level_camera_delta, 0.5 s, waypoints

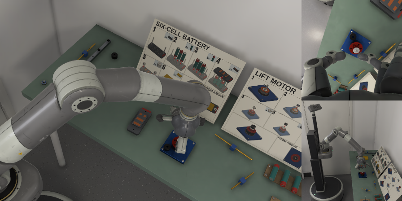R 214 1076 596, -1 100 1, 7 -1 100, 32, tips 0 -29 158, 30 124 157, 0 26 160, -30 124 157. Camera 1984, 8 81 58, 100 -10 0

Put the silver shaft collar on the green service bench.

R514505516499611500499t500500500i500500500m500500500r500500500
